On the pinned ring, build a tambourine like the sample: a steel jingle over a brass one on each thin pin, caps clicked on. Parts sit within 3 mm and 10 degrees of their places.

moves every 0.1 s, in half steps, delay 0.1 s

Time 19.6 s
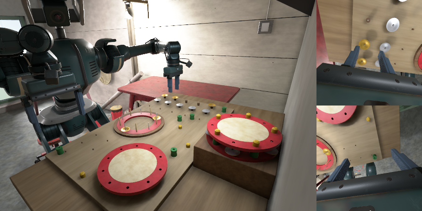C523 R430555358500600500436500423110e360501330 L519574474500600499437499423050e492523544

hold
L502500500
hold
L500504500
L498520498
L496538497
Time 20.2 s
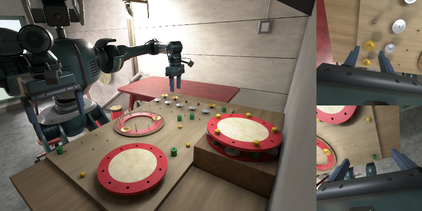C523 R430555358500600500436500423110e360501330 L520575476500600500437500423050e491524545

L498546500
L500546502
L500534500
L500518498
L500506500
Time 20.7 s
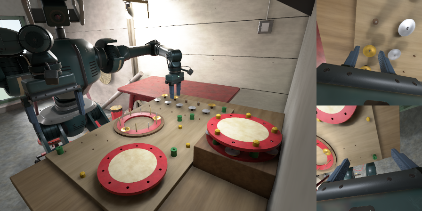C523 R430555358500600500436500423110e360501330 L519585475500600500437500423050e491525545

hold
L500500500500500500476
hold
hold
hold
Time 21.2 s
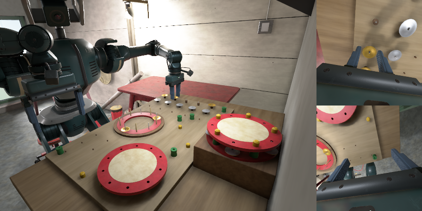C523 R430555358500600500436500423110e360501330 L519586475500600500437500423036e491525545

hold
hold
L500498500
L500484500
L496468497
L484464485
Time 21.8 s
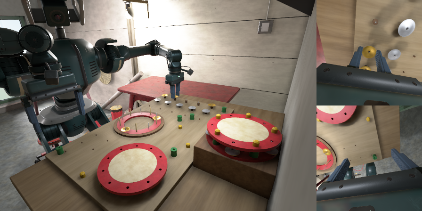C523 R430555358500600500436500423110e360501330 L519582475500600500437500423035e491524545

L469468470
L452476451
L440482439
L434488434e535466449
L432492434e534458443
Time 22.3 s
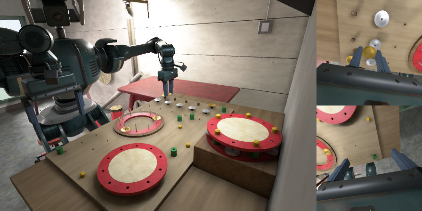C523 R430555358500600500436500423110e360501330 L506576462501600500437501423035e498518536

L432494434
L432496434
L432498434
L432502434
L432502434
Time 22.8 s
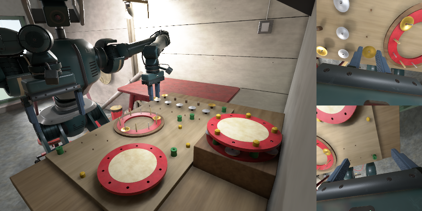C523 R430555358500600500436500423110e360501330 L488575445501600500437501423035e506509516

L436502436e516468405
L448502448
L462502463
L479502480
hold
